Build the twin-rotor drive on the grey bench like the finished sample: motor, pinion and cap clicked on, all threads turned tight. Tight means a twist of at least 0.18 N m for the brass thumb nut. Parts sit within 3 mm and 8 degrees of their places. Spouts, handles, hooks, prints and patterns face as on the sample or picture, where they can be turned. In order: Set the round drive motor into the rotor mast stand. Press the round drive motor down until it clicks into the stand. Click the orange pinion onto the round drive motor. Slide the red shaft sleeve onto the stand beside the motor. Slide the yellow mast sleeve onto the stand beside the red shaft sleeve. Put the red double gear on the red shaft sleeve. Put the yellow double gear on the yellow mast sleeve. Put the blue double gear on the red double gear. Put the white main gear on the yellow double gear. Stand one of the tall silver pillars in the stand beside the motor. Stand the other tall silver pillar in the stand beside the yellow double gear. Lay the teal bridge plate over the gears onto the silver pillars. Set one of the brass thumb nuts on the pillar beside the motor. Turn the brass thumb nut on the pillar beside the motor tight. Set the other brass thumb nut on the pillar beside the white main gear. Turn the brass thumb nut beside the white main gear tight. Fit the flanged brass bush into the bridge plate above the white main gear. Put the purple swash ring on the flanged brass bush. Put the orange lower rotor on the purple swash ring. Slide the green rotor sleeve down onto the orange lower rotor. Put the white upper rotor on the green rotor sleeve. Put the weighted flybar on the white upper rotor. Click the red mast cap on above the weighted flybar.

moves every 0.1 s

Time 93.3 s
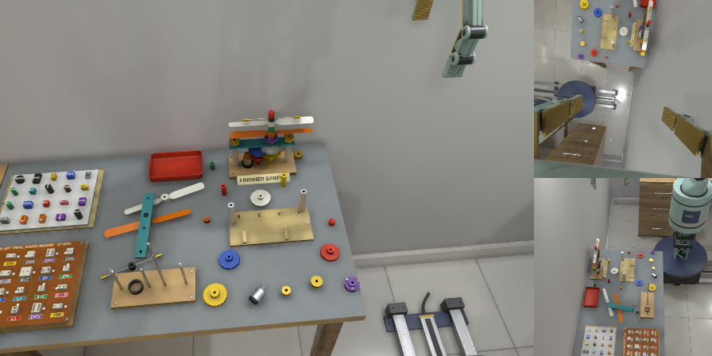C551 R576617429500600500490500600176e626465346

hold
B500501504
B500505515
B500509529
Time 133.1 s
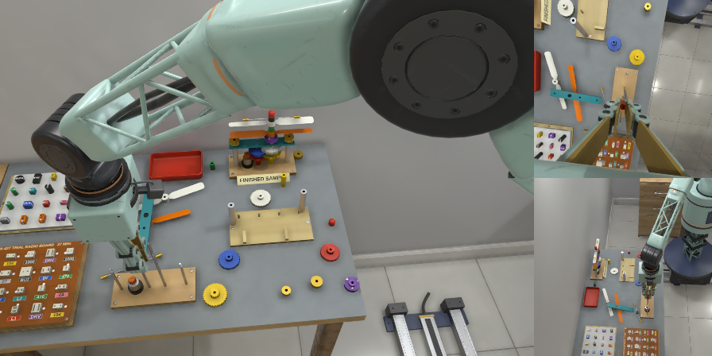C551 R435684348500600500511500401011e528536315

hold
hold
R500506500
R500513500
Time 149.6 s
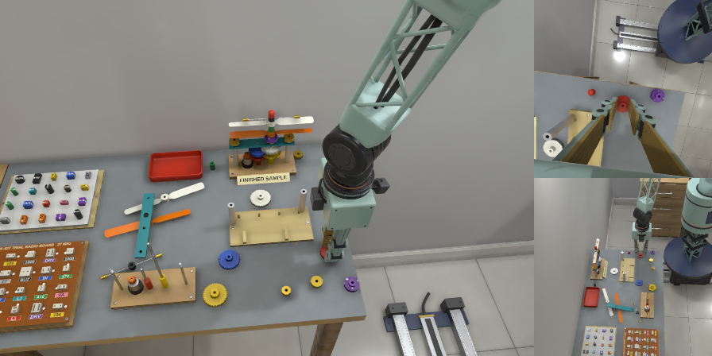C551 R533709372500600500510500401028e564513346

hold
hold
hold
hold
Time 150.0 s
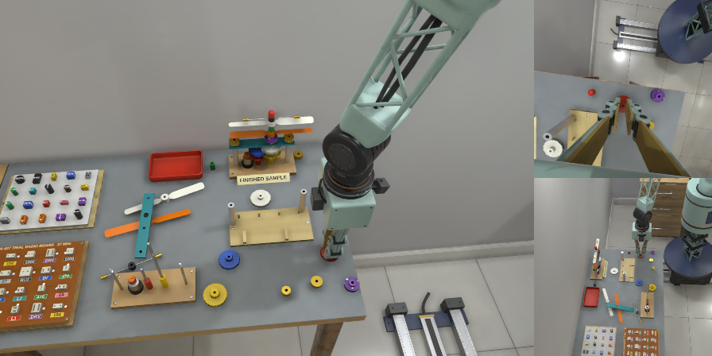C551 R533709372500600500510500401012e564513346

hold
hold
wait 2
R500494500
R500486500
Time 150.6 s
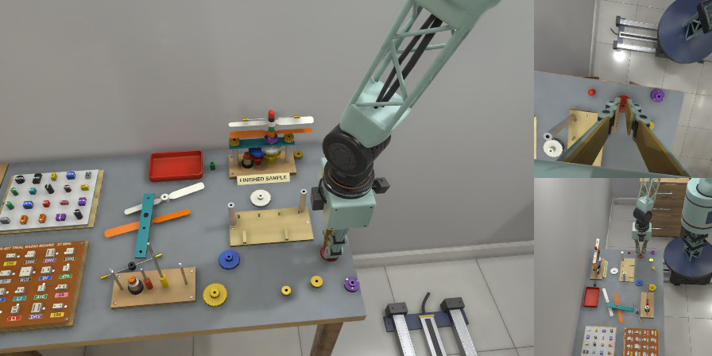C551 R533708372500600500510500401012e565513346

R497474499
R492465498
R481461496
R471462494
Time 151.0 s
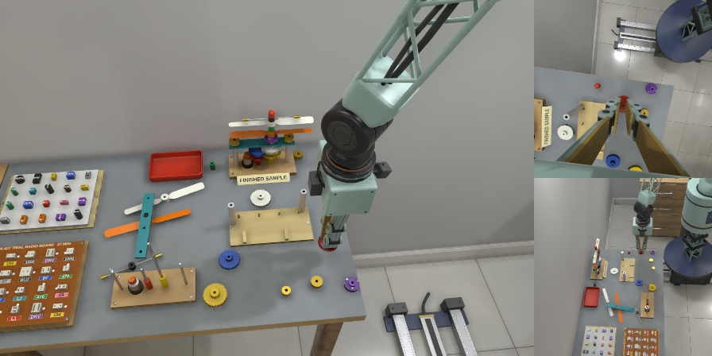C551 R530694371499600501511501401012e570503339

R462467492
R456471490
R453476490
R452478490
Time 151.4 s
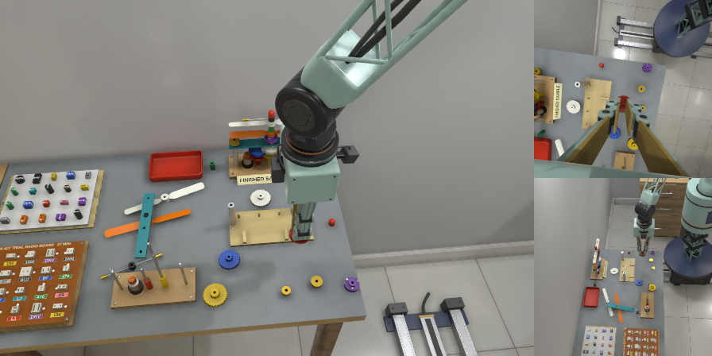C551 R512681367501600501510500401012e567499329

R452478490
R452479489
R452478489
R452479490
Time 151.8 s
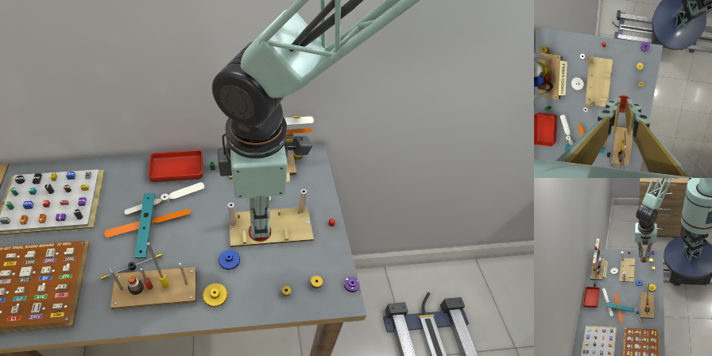C551 R491671362501600500510500401012e561501322

R452479490
R452479490
R452478490
R452478490
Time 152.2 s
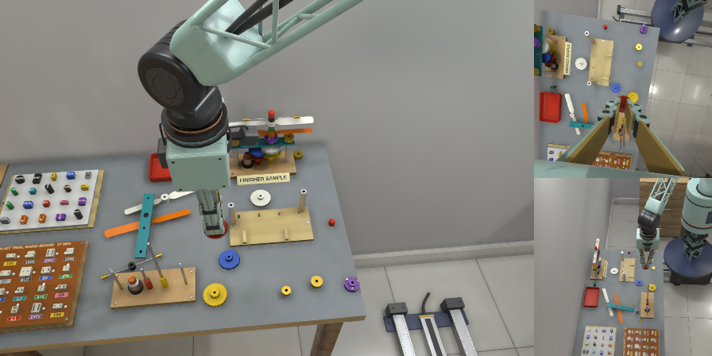C551 R470661357502600500510500401012e554505317

R452479489
R452480489
R453484490
R454490491
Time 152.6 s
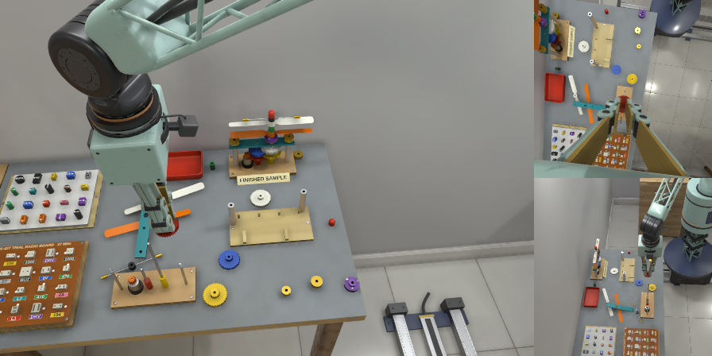C551 R450652352502600500511500401012e546512313

R461501492
R469513493
R480527496
R487539498
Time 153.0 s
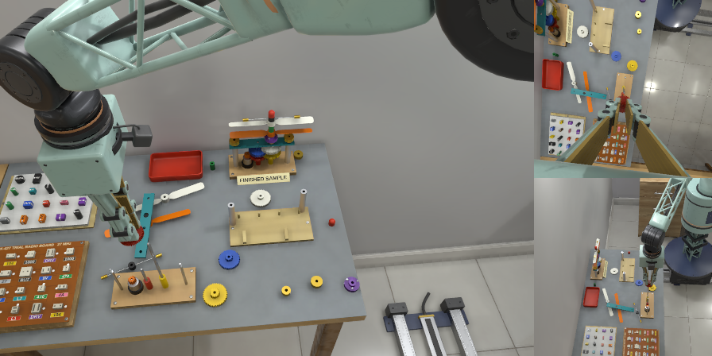C551 R436656348502600500511500401012e536523312

R494548500
R498552500
R501548500
R501540501
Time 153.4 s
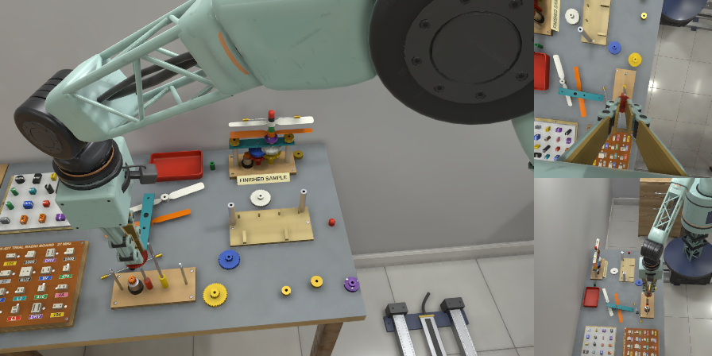C551 R434677348501600500511500401012e530533314

R501528501
R500519500
R500511500
R500506500
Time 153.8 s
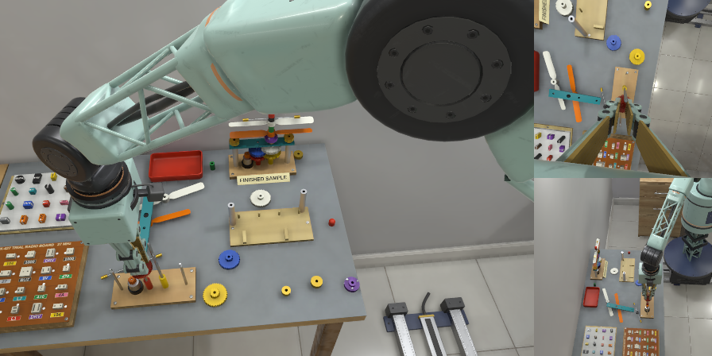C551 R435686348500600500511500401012e528537315

hold
hold
R500505500
R500511500
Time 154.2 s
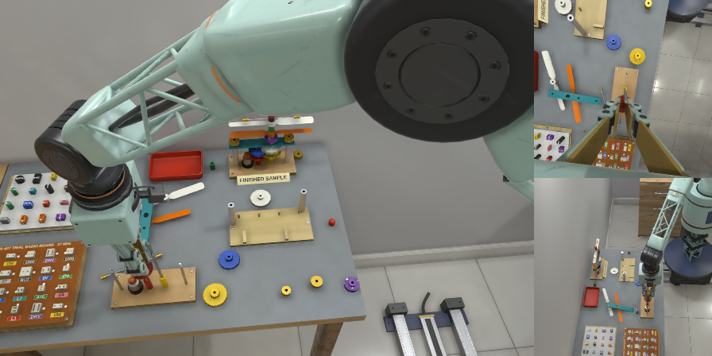C551 R435687348500600500511500401012e527538315

R501518500
R500520500
R500518500
R500515500
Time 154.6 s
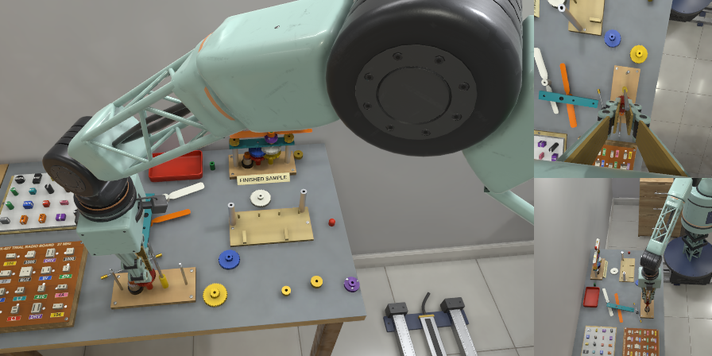C551 R435695348501600500510500401012e525543316

R500509500
R500505500500500500514
hold
hold
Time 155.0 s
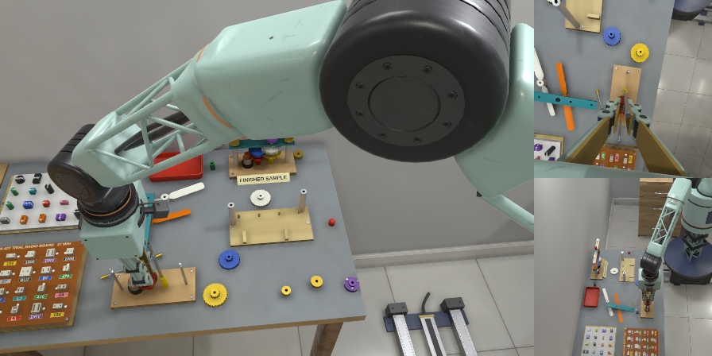C551 R435698348500600500511500401015e524544316

hold
hold
hold
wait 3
R500494500
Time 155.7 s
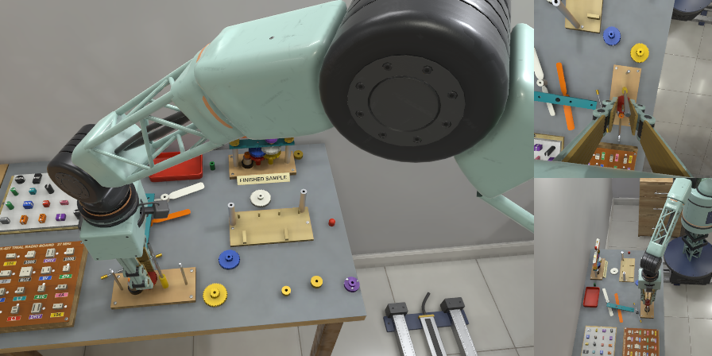C551 R435698348500600500511500401027e524544316

R500486500
R500471500
R500460500
R501451500
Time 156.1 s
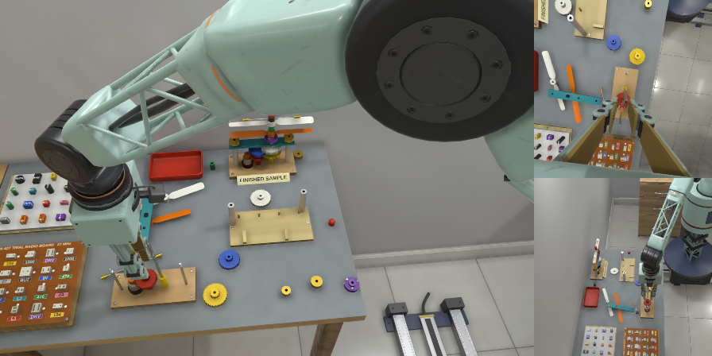C551 R435684348500600500511500401027e528537315

R500448500
R501450498
R503455494
R506468488
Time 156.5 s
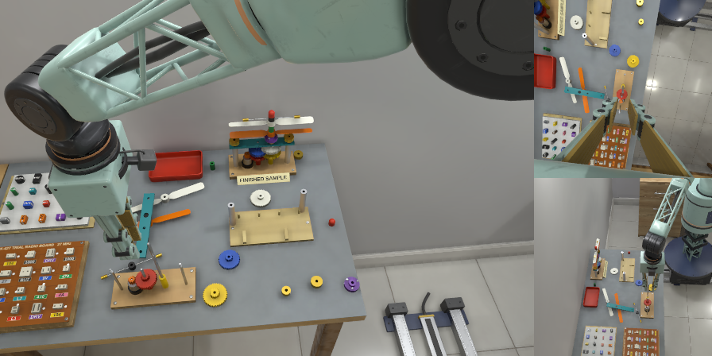C551 R436663347499600500510500401027e534526312

R510482482500500499506
R514500474
R518513469
R522524468
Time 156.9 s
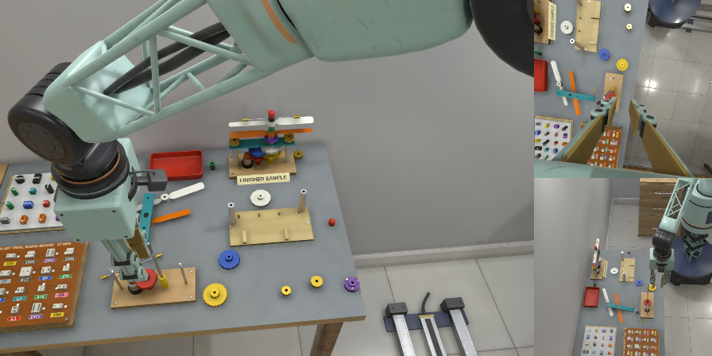C551 R443664335500600501510501401033e538518306

R524531471
R527535482
R529536495
R530535511
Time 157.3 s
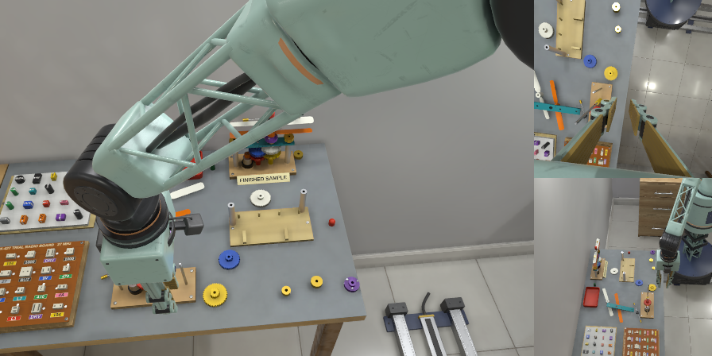C551 R455680329500600501511501401033e539516303

R530534522
R530534529499500500500
R527532529
R521529524
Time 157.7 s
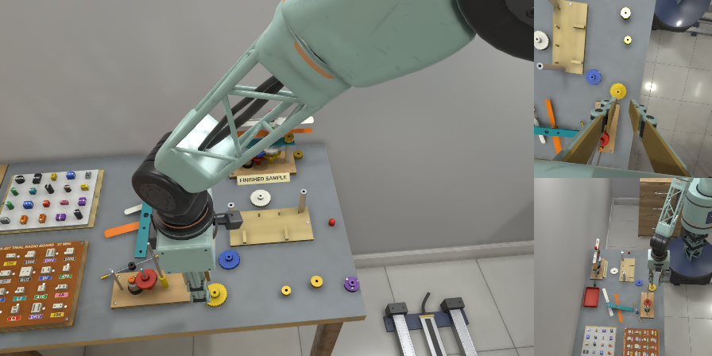C551 R467694341499600500511500401033e539520313

R515525517
R508517509
R504509504
hold
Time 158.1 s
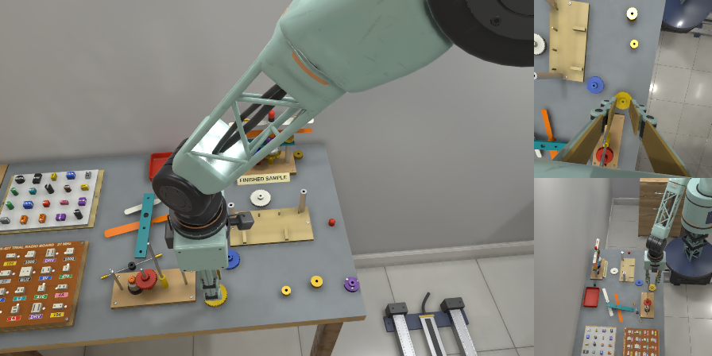C551 R470701345500600500511500401033e538524317

R500501500
hold
hold
R500507500
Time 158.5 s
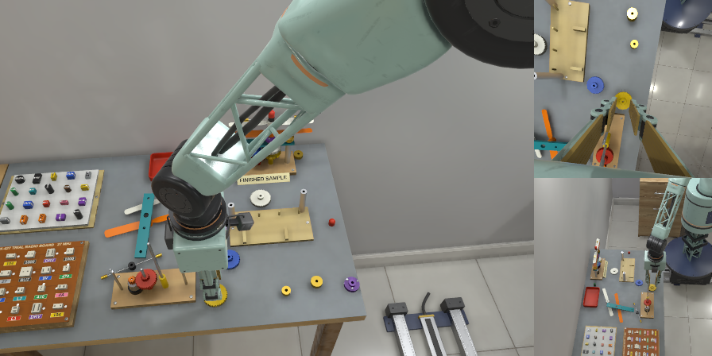C551 R470701345500600500511500401033e538524317

R500513500
R500517500
R500514500
R500510500
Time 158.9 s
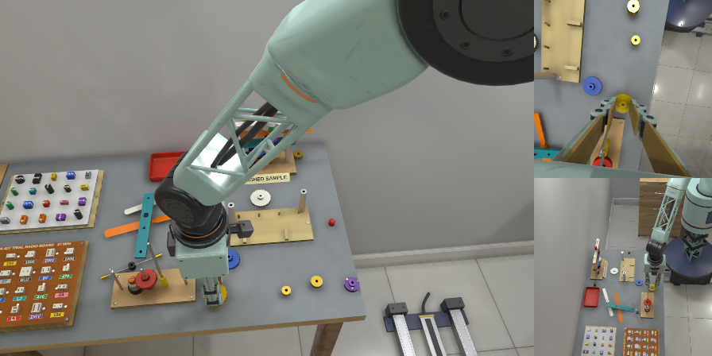C551 R470708345500600500511500401033e535528318

R500507500
hold
hold
hold
R500500500500500500467
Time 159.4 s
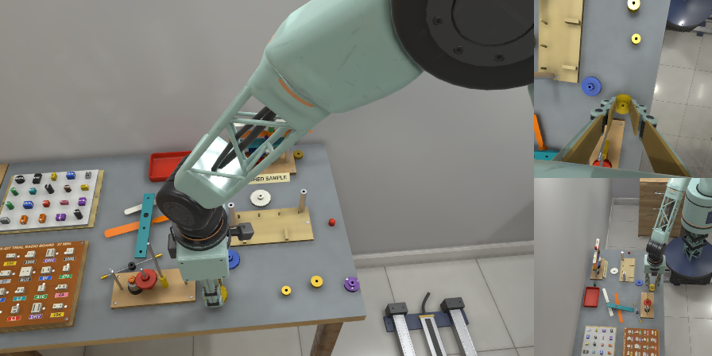C551 R470709345500600500511500401033e535529318

hold
hold
hold
hold
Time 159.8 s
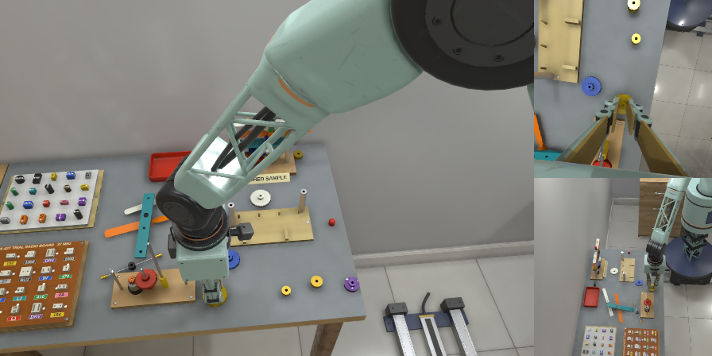C551 R470709345500600500511500401018e534529318

hold
hold
hold
hold
hold
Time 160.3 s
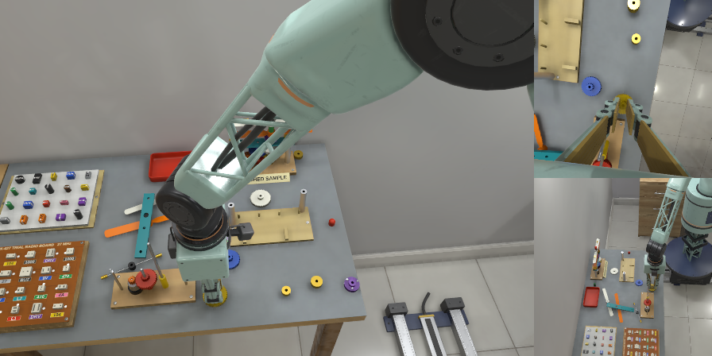C551 R470709345500600500511500401017e535529318

R500494500
R500487500
R499475500
R496465501
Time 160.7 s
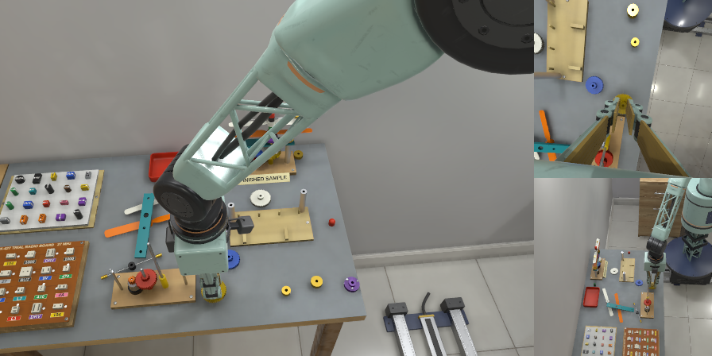C551 R469701345499600500511501401017e537525317

R491456501
R487453502
R483453503
R480453504
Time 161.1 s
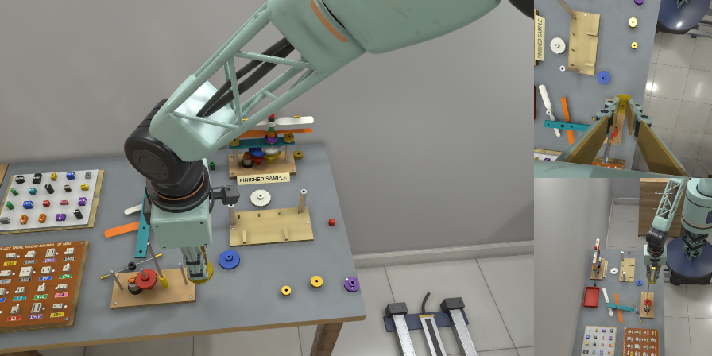C551 R464680346500600500511500401017e543516314

R478454504
R476456504
R475457504
R474459504
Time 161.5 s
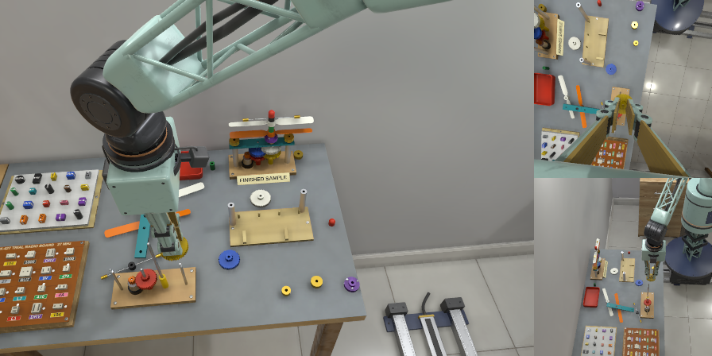C551 R453661348500600500511500401017e545512312

R477466503
R479476503
R482490503
R485503502
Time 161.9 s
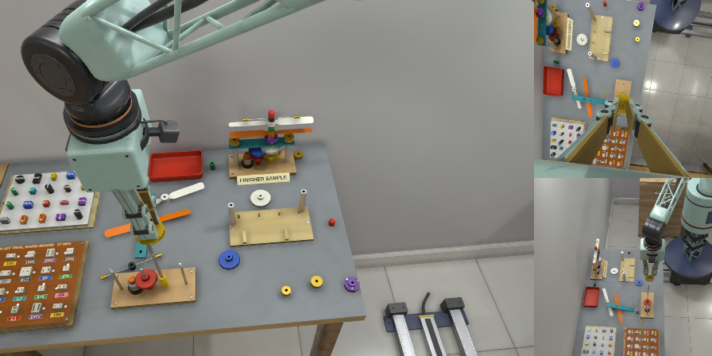C551 R445652349501600500511500401017e544514311

R490516501
R494522501
R498522501
R500515500
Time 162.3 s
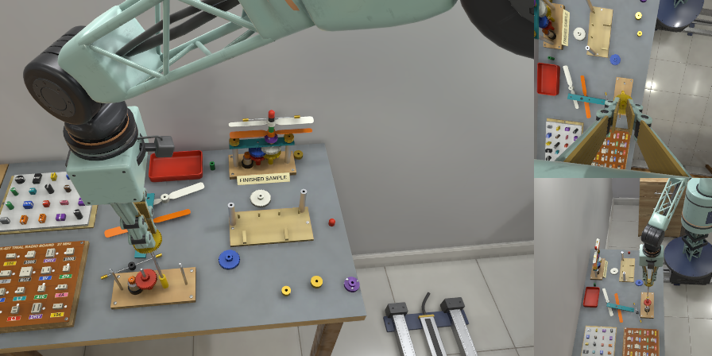C551 R443661349500600500511500401017e540519312

R500509500
R500505500
R500502500
hold
hold
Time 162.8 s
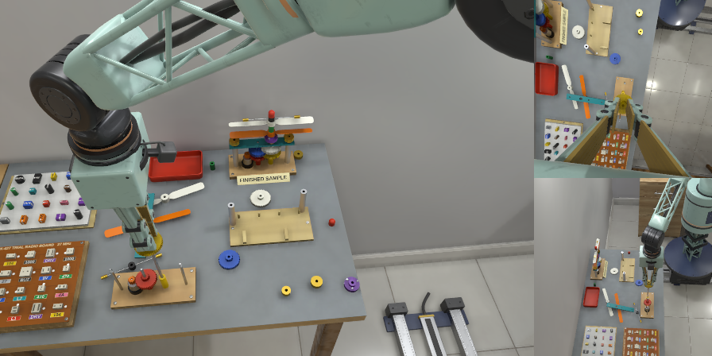C551 R443663349500600500511500401017e539520313

R500507500
R500516500
R500527500
R500533500
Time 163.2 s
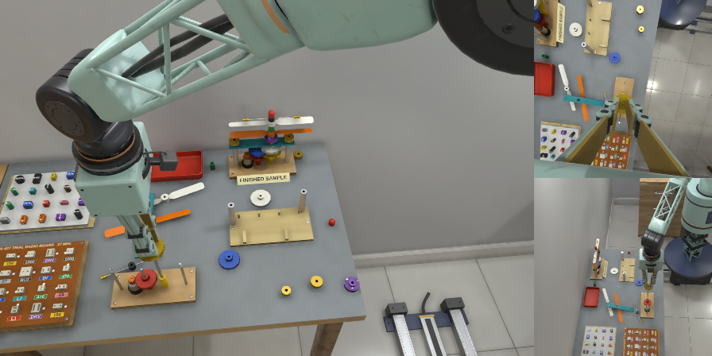C551 R443669349500600500511500401017e537523314

R500539500
R500542500
R500538500
R500532500
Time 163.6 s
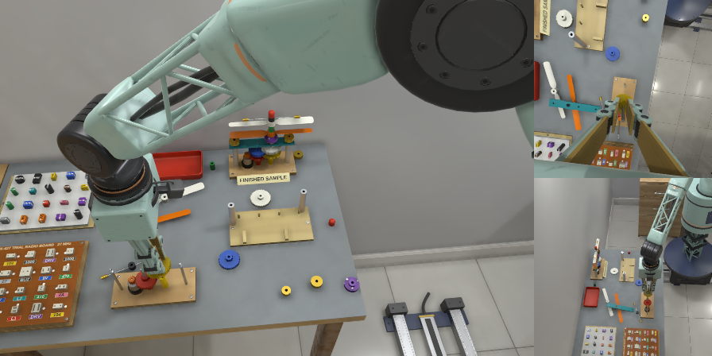C551 R443687349501600500511500401017e531532316

R500524500
R500519500
R500511500
R501506500500500501513
